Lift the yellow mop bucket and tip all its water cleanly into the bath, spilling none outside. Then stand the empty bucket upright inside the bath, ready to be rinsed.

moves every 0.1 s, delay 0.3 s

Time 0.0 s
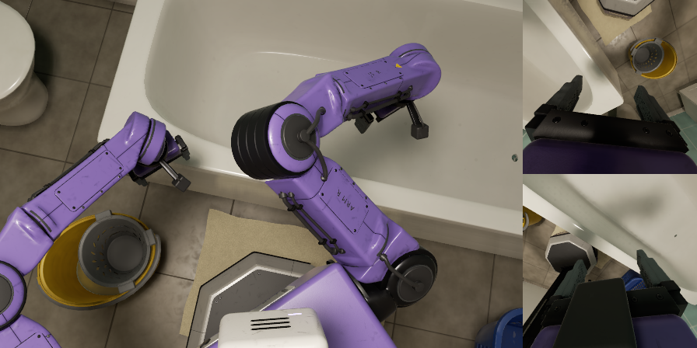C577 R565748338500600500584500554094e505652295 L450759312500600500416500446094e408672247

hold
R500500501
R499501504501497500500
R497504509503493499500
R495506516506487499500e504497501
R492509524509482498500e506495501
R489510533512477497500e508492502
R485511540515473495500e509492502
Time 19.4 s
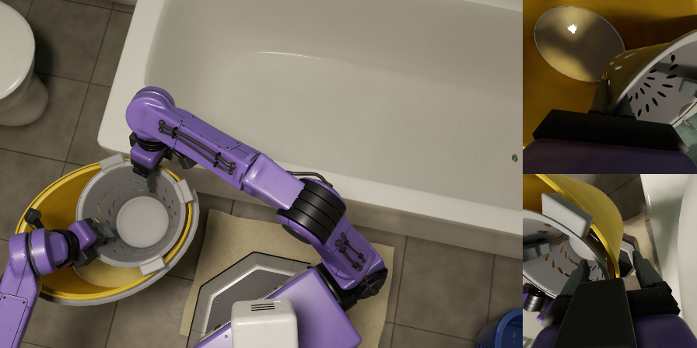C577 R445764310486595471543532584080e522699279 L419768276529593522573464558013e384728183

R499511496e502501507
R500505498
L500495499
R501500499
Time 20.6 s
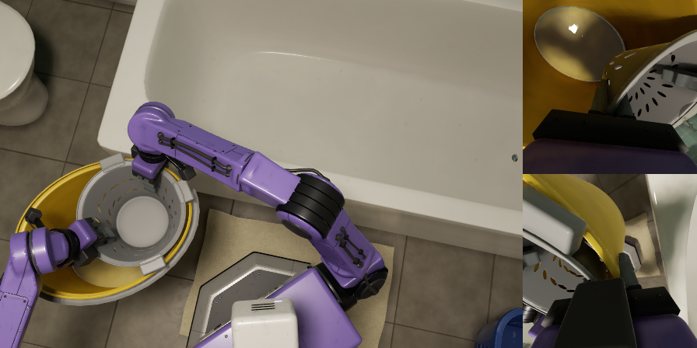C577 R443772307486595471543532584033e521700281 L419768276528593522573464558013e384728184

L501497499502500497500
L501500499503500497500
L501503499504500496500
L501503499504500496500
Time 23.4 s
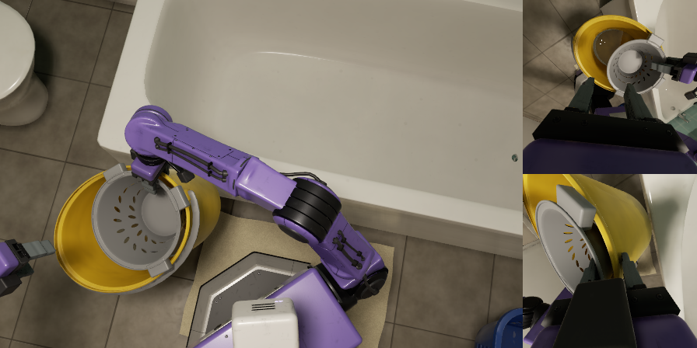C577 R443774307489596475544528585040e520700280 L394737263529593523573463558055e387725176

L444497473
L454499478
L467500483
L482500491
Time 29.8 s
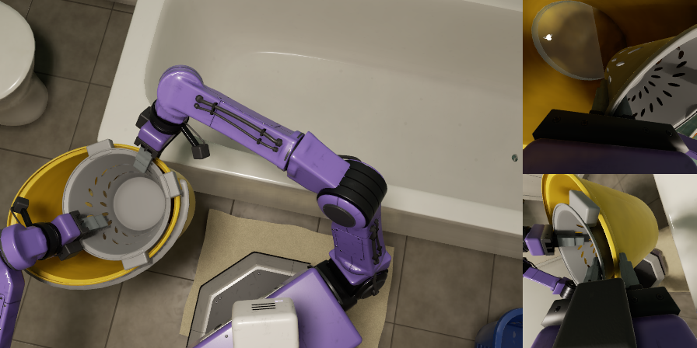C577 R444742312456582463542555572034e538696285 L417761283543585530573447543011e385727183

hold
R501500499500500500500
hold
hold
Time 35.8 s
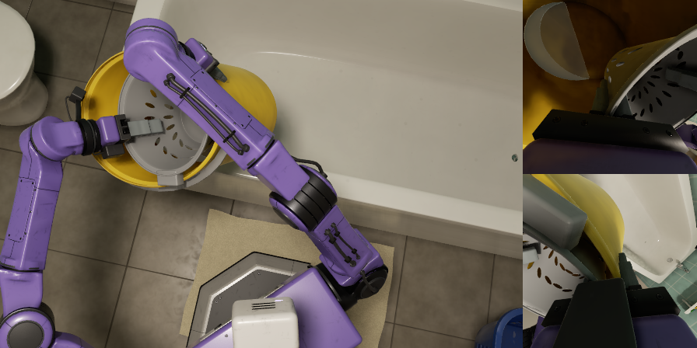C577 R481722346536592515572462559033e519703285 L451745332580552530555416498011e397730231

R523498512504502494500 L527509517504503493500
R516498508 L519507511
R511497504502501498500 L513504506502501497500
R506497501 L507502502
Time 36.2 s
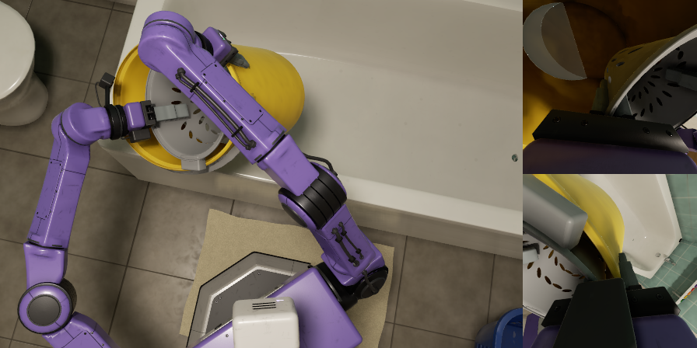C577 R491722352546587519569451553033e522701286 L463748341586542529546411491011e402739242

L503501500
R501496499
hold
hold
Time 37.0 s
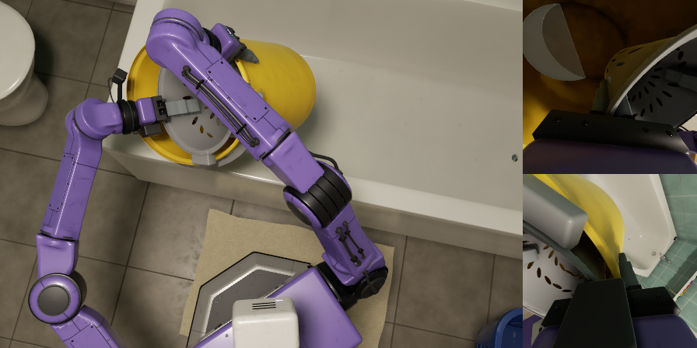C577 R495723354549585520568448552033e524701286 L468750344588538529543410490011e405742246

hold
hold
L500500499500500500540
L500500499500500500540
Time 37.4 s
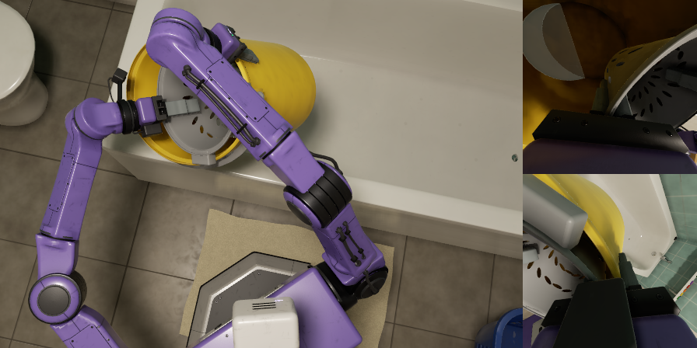C577 R495722354549585520568449552033e524701286 L468750343588539529543410490011e405742246

R500496498 L500500499500500500540
L500499498501500500540
L500499498501500500540
L500499498500500500523
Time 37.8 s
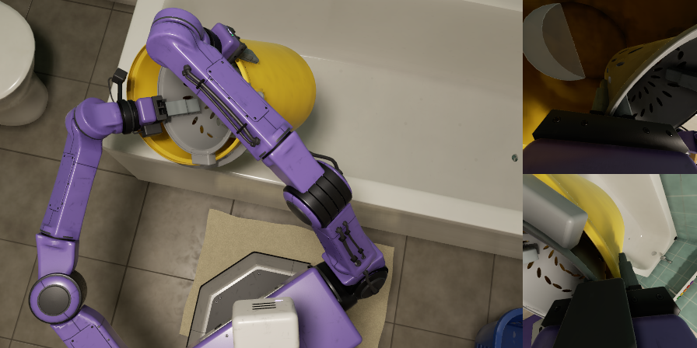C577 R495723354549585520568449552033e524701286 L468750344588539529543410490011e406742246

L501499499500500500500
hold
L499499498
L492497496
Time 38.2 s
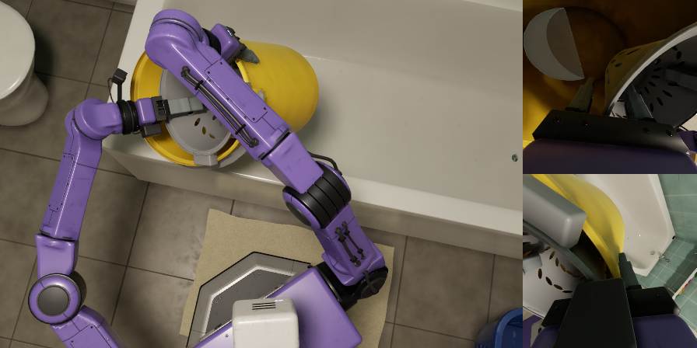C577 R495723354550584519567448552033e524701286 L468750343588538529543410489055e405742246

L483494492
R499496498500500501500 L469487488
R499495499 L458482484501500499500
R502496500 L450477480502499498500
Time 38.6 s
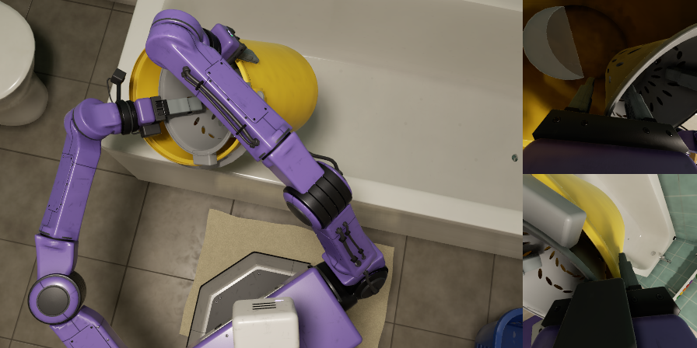C577 R495723354550584520568448552033e524701286 L467750343588538529543410489055e405742246

R507498501500501502500 L449477478504498496500
R515502505500502501500 L454479476507495493500
R523506510500503500500 L461484477509493490500
R531508516502504500500 L472489479511492488500e466528462
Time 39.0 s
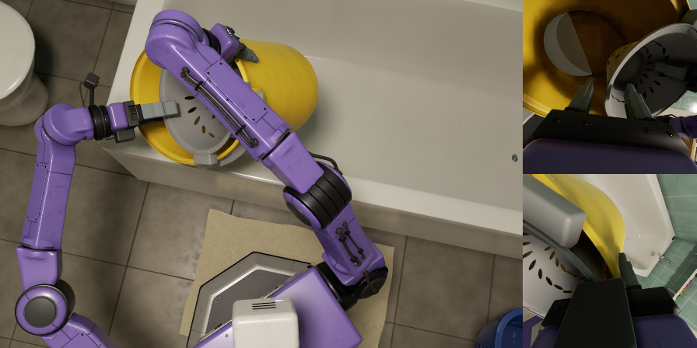C577 R495723355550584521568447551033e524701286 L453744339588537530542410489055e400741241

R539512519502505500500 L481493482512491487500e471534467
R547518522501505499500 L490495485512492488500e477538472
R552523523501506499500 L494497487511492489500e482534474
R553527522500506499500 L497498490508494492500e488527481
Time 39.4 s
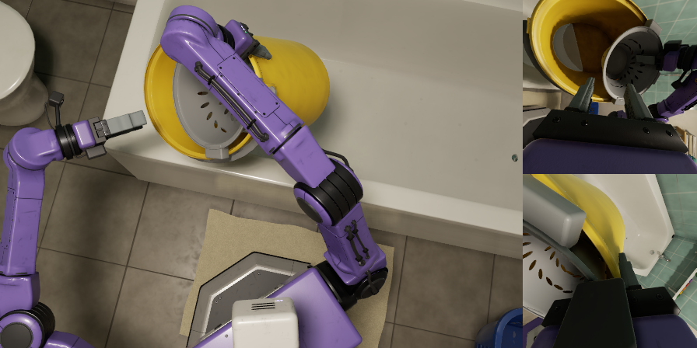C577 R503726359552583520568446549033e529699287 L441740332589524540533407483055e390745230

R554528521500507499500 L499499493506496494500e493519489
R554530519500506499500 L500498495e497512495
R554532518501506498500
R553533516501506498500e534507513
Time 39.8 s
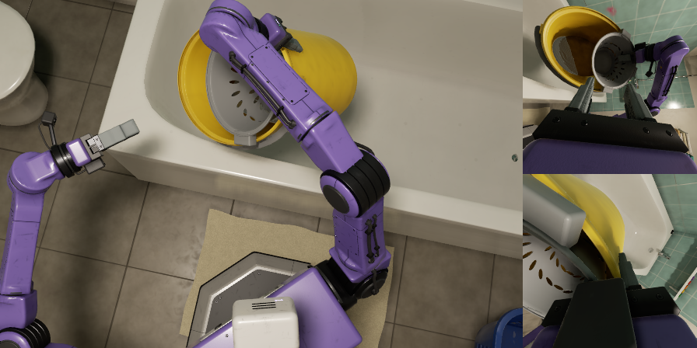C577 R519735367555581518570443544033e540698290 L439739329587509549524406475055e383756221

R552534513500506499500 L500499498
R551535512500506499500
R551537511500506499500
R551537509501506498500e529511512
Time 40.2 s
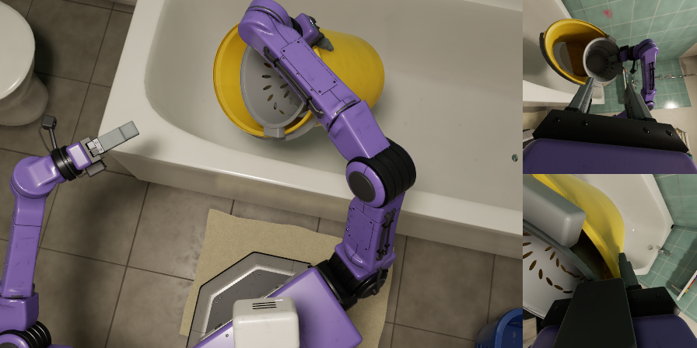C577 R537747373559579515570440538033e551699294 L439739328586506550522406473055e382759220

R550538508501506498500
R549539506500506498500
R548541505500506498500
R548541503500506498500e524517512
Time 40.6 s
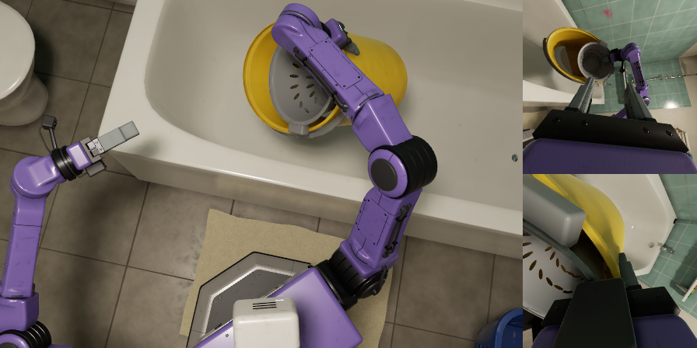C577 R554760377562578512571438533033e561702298 L439739328586506550522406473055e382759220

R548541502500506498500e523518512
R547542501500506498500e522519513
R546543500500506498500e520520513
R545544499501505497500e518520513
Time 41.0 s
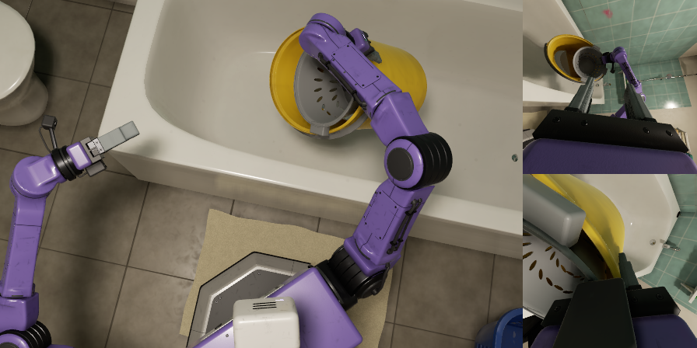C577 R571775379565576509571436529033e569707302 L439739328586506550522406473055e382759220

R545544498501505497500e517521512
R545544497500505497500e516522512
R544545496500505498500e515524513
R543545495500505497500e513525513
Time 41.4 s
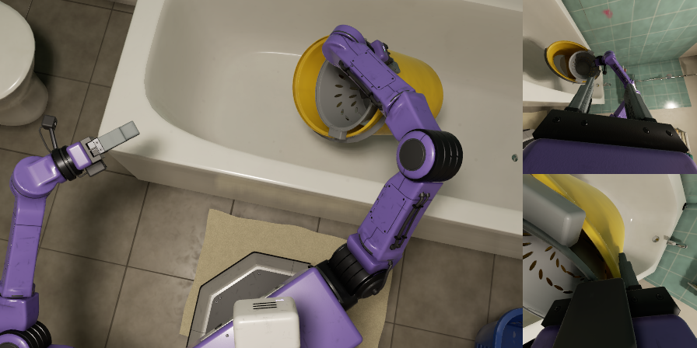C577 R586791380567574505571434524033e577713306 L439739328586506550522406473055e382759220

R541544495501505497500e512526513
R539540494500505497500
R535536494500504498500
R530531494500504498500
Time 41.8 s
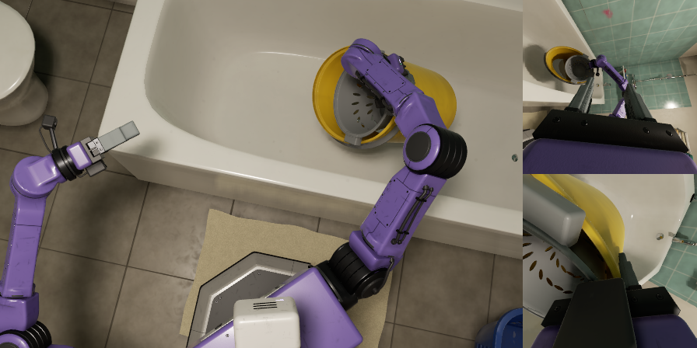C577 R601808379569572501571432520033e582721310 L439739328586506550522406473055e382759220

R525526494
R520520495501502498500e505517507
R516514496501502498500e505514505
R511508497
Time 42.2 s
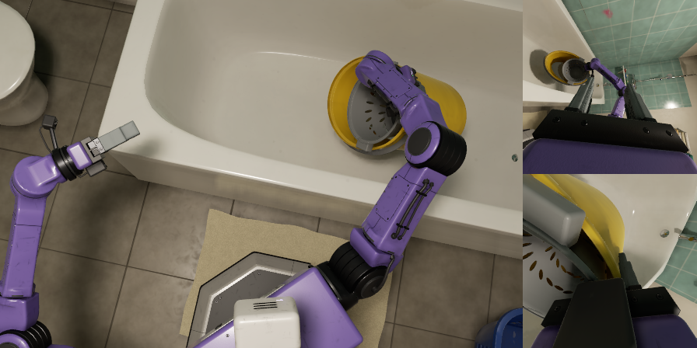C577 R612822377570571498570431517033e586729313 L439739328586506550522406473055e382759220

R506503498
R502499499
hold
hold
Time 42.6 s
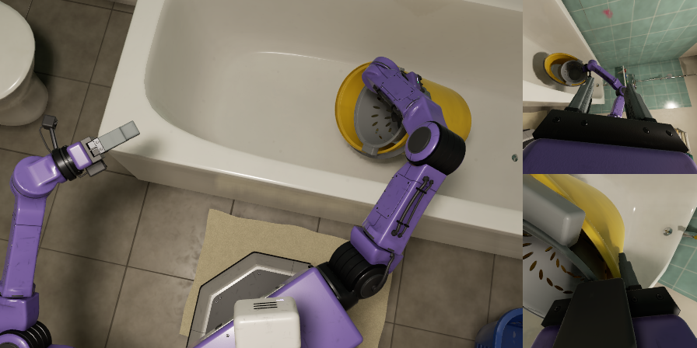C577 R618829376571570496570430516033e587734315 L439739328586506550522406473055e382759220

R499494500501500498500
hold
hold
R498494500502500498500
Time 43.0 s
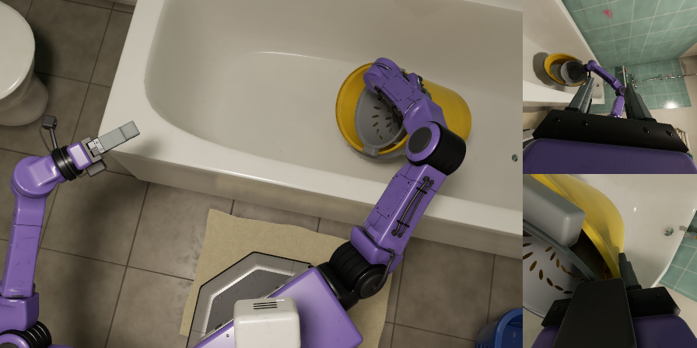C577 R618829376571571496570431516033e588735315 L439739328586506550522406473055e382759220

R498494499
hold
L497499497
hold
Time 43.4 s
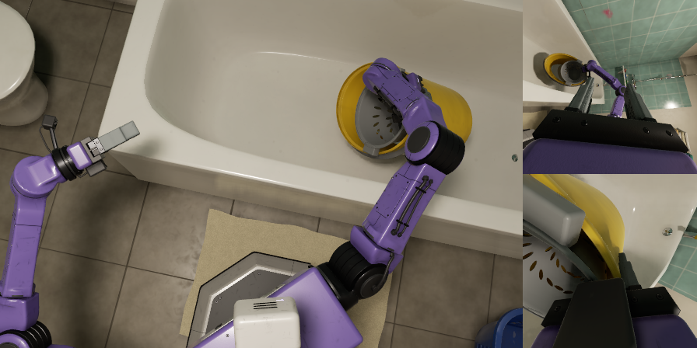C577 R618829376571570496570430516033e587735315 L439739328586506550522406473055e382759220

hold
L498500497
hold
hold
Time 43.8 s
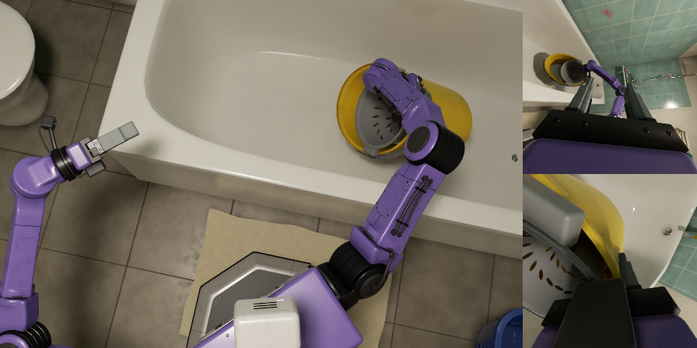C577 R618829376571570496569430516033e587735315 L439739328586506550522406473055e382759220

hold
hold
hold
R499495500502500498500
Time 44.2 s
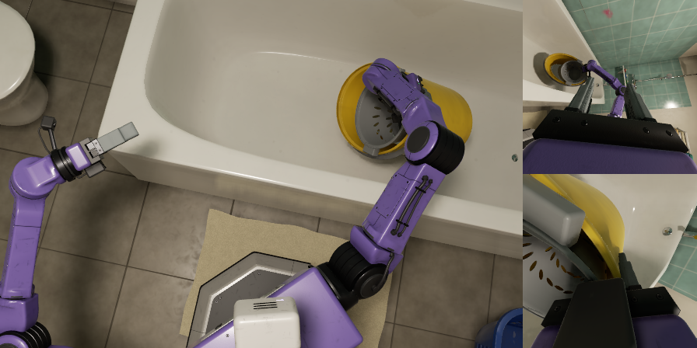C577 R618829376572570496569430516033e587735315 L439739328586506550522406473055e382759220

R499496500502500497500
R499497500
R498498500502500496500
R498499499501500496500
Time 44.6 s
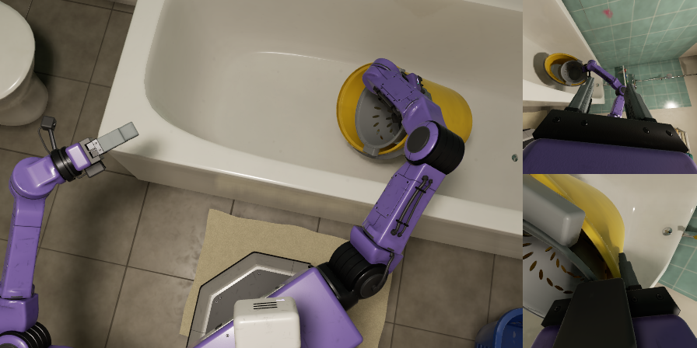C577 R618829376572570497569430516033e587735315 L439739328586506550522406473055e382759220

R499500499502500495500
R500501500502500494500
R500502500503499494500
R500503500503499493500
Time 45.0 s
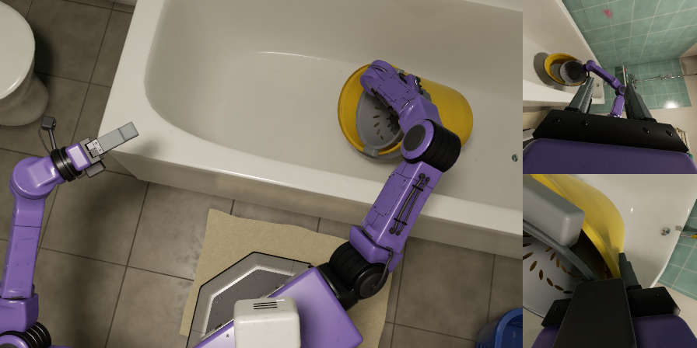C577 R618831376574568497567427515033e586736316 L439739328586506550522406473055e382759220

R499504500503499493500
R499504499502500493500
R499504499502500494500
R500503500502500494500
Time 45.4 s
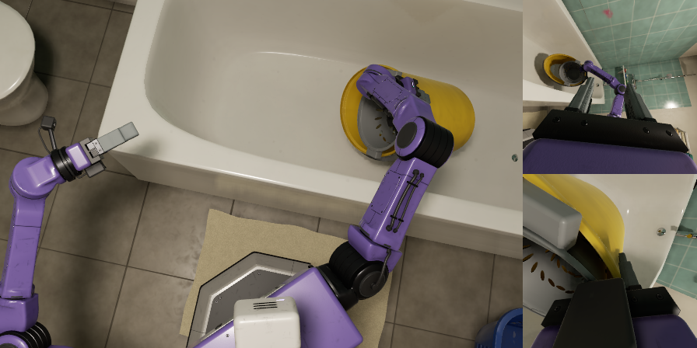C577 R619833376577563499563423514033e583737318 L439739328586506550522406473055e382759220

R499502500503500494500
R500501500503500494500e494509506
R499501499503500494500
R500500500502499494500
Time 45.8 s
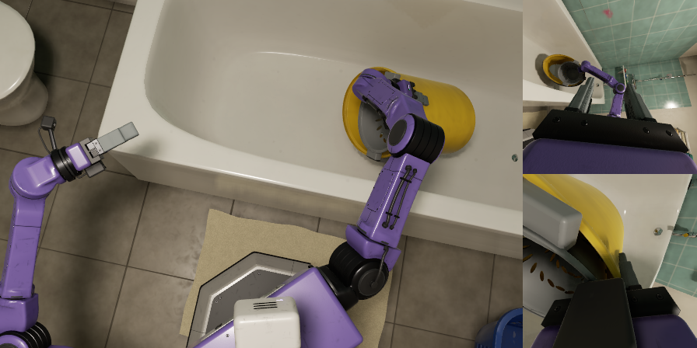C577 R619836376580559499559420514033e580740321 L439739328586506550522406473055e382759220

R499499499502499495500
R499498500
R499498499502500496500
hold
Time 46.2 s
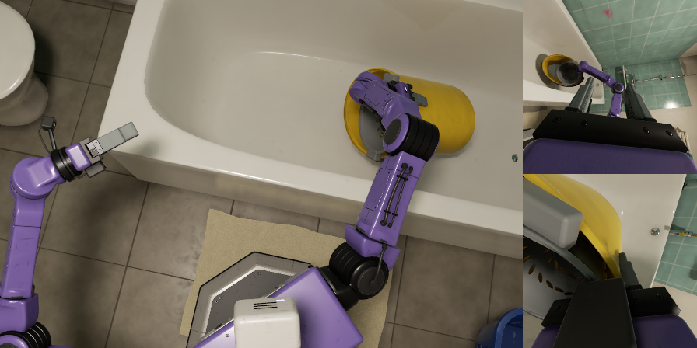C577 R619839376583556500555418513034e579743322 L439739328586506550522406473055e382759220

R500496499502500496500
R499495500503500496500
hold
hold
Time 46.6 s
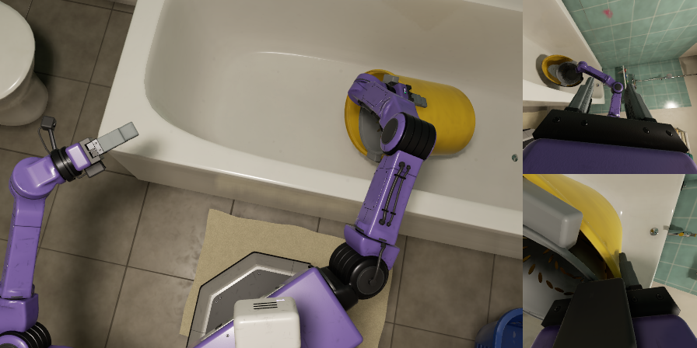C577 R619840376584555500554417513034e578744323 L439739328586506550522406473055e382759220

hold
R500494500502500496500
hold
R499494500
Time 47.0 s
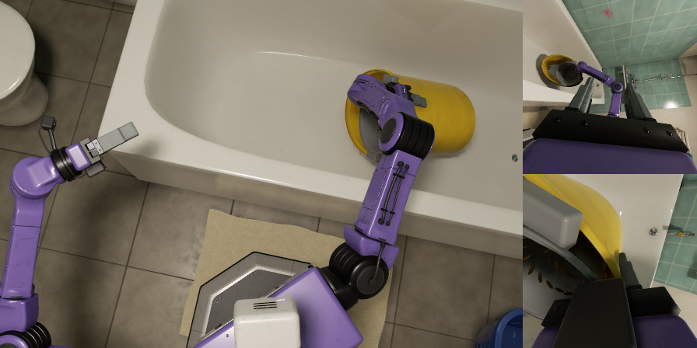C577 R619840376584554501554416512034e577744323 L439739328586506550522406473055e382759220

hold
hold
hold
hold
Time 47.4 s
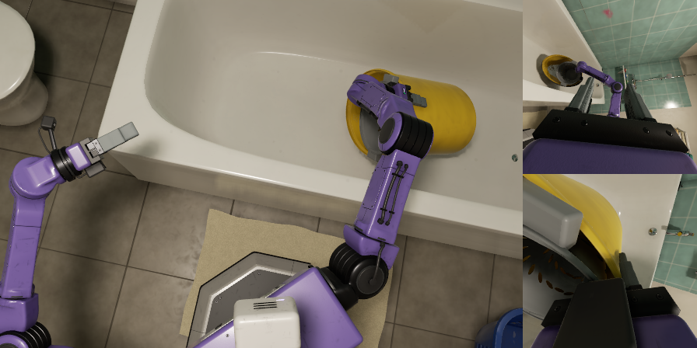C577 R619840376585553501553416512034e577745323 L439739328586506550522406473055e382759220

hold
hold
hold
hold
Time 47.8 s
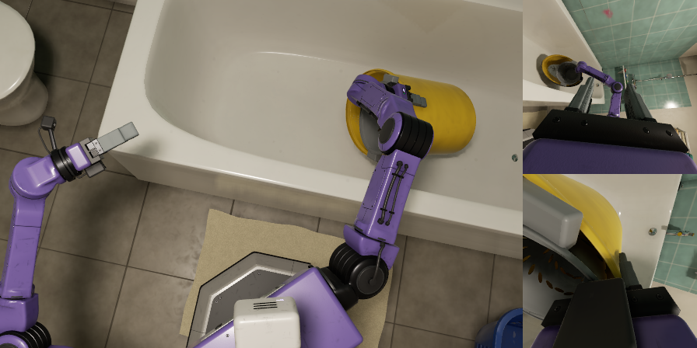C577 R619840376585553501553416512034e577744323 L439739328586506550522406473055e382759220

hold
hold
hold
hold
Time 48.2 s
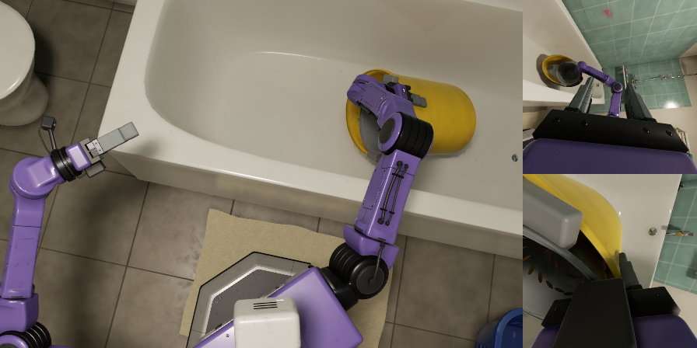C577 R619840376585553501553416512034e577745323 L439739328586506550522406473055e382759220

hold
hold
hold
hold
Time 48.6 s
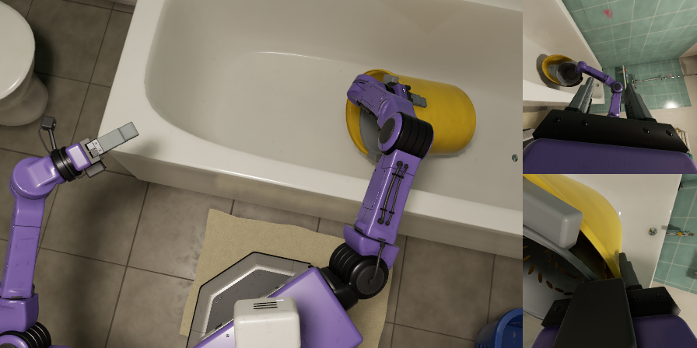C577 R619840376585553501553416512034e577744323 L439739328586506550522406473055e382759220

hold
hold
hold
hold
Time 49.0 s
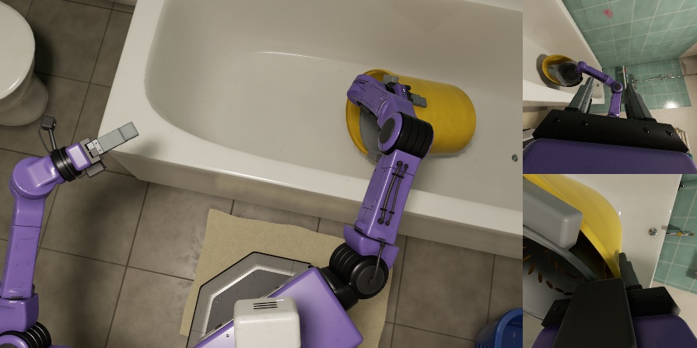C577 R619840376585553501553416512034e577745323 L439739328586506550522406473055e382759220

hold
hold
hold
hold
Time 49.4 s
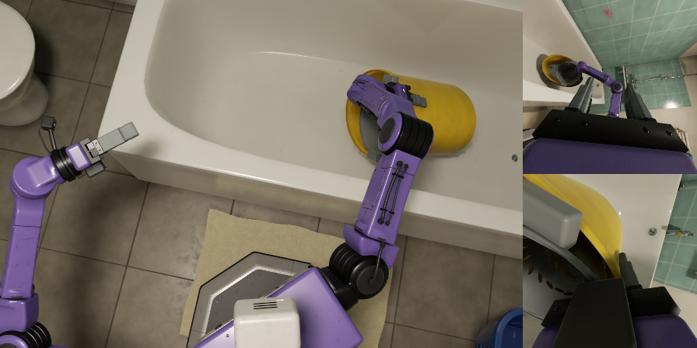C577 R619840376585553501553416512034e577744323 L439739328586506550522406473055e382759220

hold
hold
hold
hold
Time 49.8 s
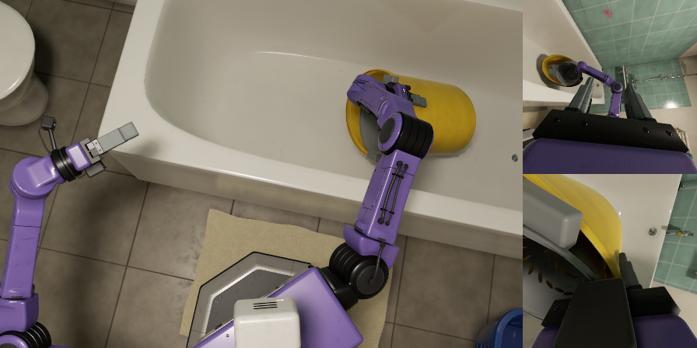C577 R619840376585553501553416512034e577745323 L439739328586506550522406473055e382759220

hold
R499494499501500496500
hold
hold
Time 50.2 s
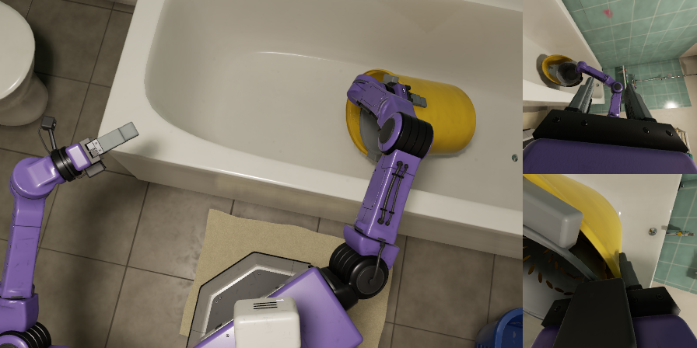C577 R619840376585553501553416512034e577745323 L439739328586506550522406473055e382759220

hold
R499494500501500497500
R500494500500500496500
R500495500
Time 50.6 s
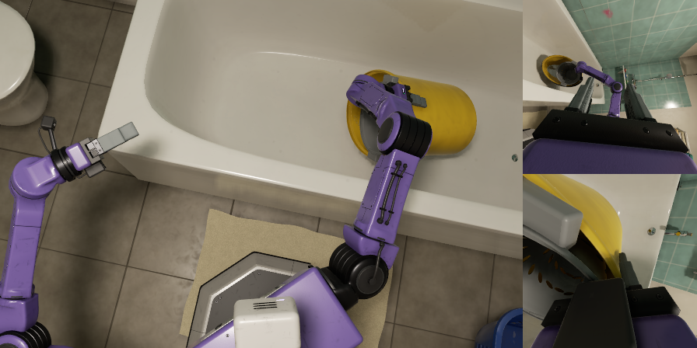C577 R619840376585552500552415513034e576745324 L439739328586506550522406473055e382759220

R500495500501500495500
R499495499
R499495499500500496500
R499495499500499496500
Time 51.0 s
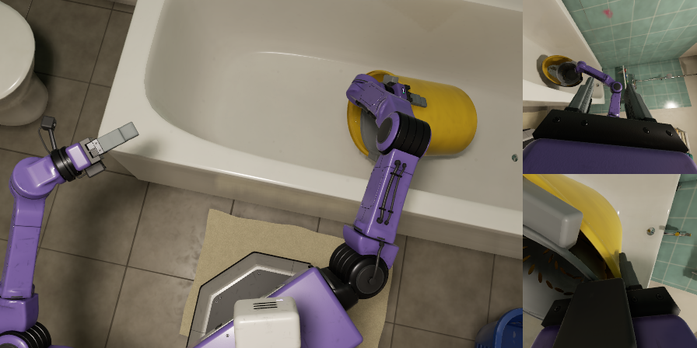C577 R619840376586552500551415514034e576745324 L439739328586506550522406473055e382759220

hold
R499495499500500495500
hold
R499495500500500495500
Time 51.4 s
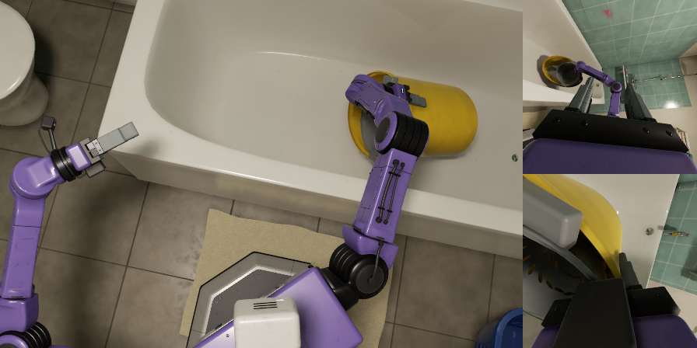C577 R619840376586551499550415515034e575746324 L439739328586506550522406473055e382759220

hold
R500494500500500495500
R500494499
R500495499500500495500
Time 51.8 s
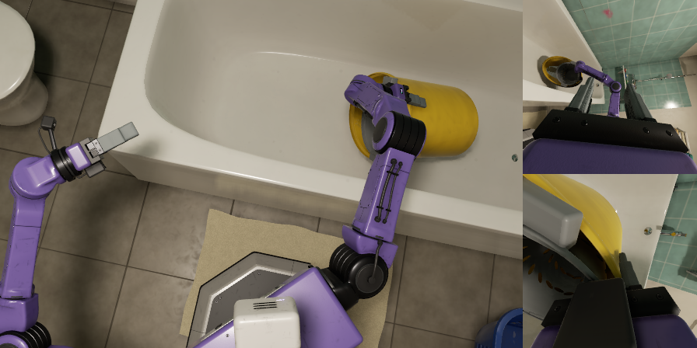C577 R619841376587549498549414516034e574747325 L439739328586506550522406473055e382759220

hold
R499495499
R499494499500500496500
hold
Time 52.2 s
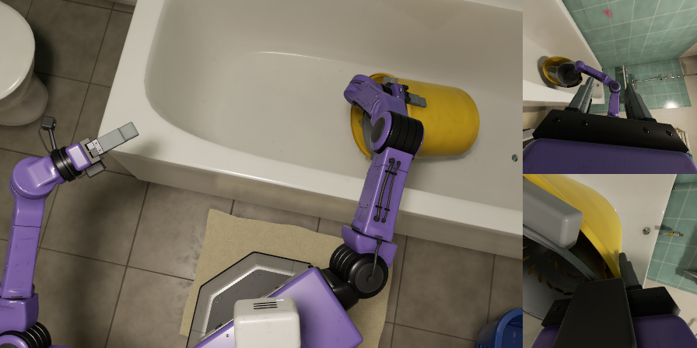C577 R620841376588548498547414517034e573748325 L439739328586506550522406473055e382759220

R499494499501500495500
hold
hold
R500495499500500496500
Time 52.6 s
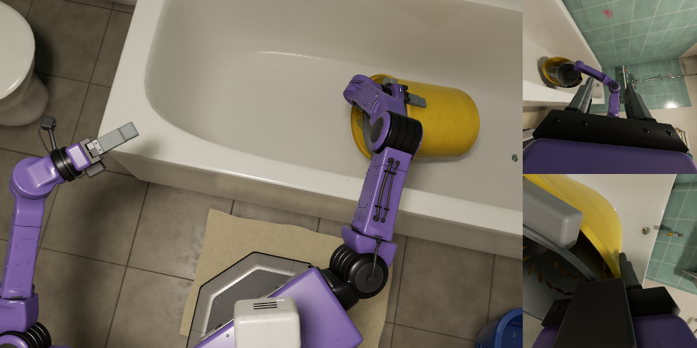C577 R619841376588547497547414519034e573748326 L439739328586506550522406473055e382759220

hold
hold
R499494500501500496500
hold
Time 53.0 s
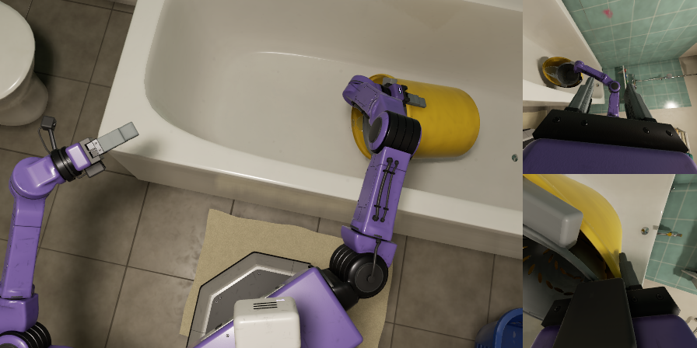C577 R619841376589546497546413518034e572749326 L439739328586506550522406473055e382759220

hold
hold
hold
hold
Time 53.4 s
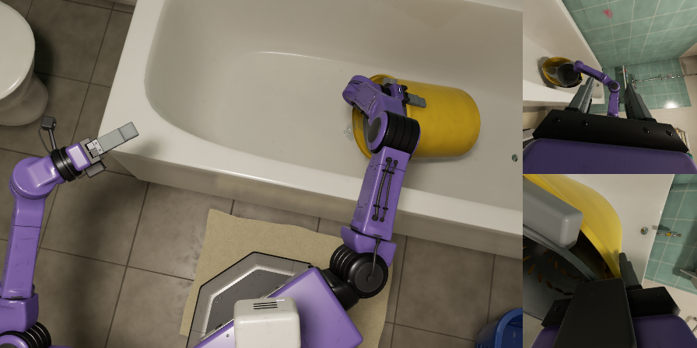C577 R619841376589546497545413518034e572749326 L439739328586506550522406473055e382759220

hold
hold
R499493499
R499492499
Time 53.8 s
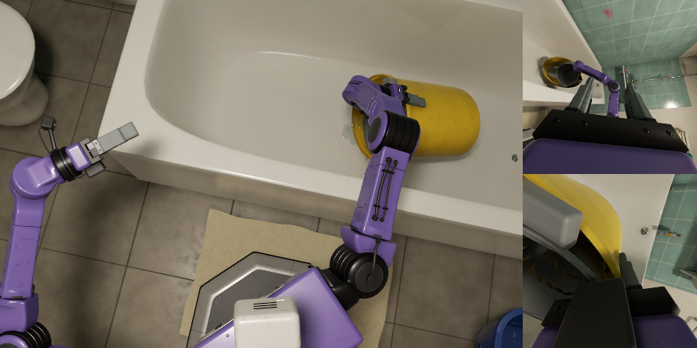C577 R619841376589546497545413518034e572749326 L439739328586506550522406473055e382759220

hold
hold
hold
R499494499
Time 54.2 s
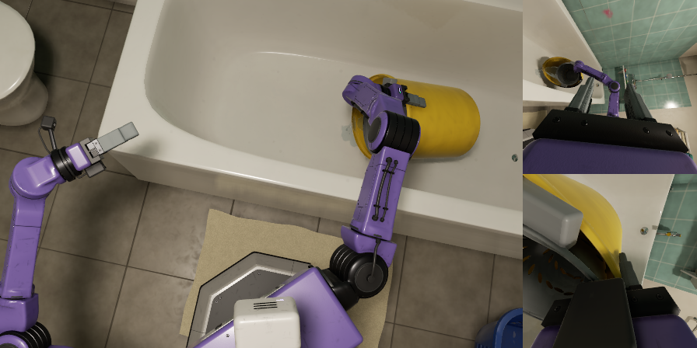C577 R619841376589546497545413519034e572749326 L439739328586506550522406473055e382759220

hold
hold
hold
hold
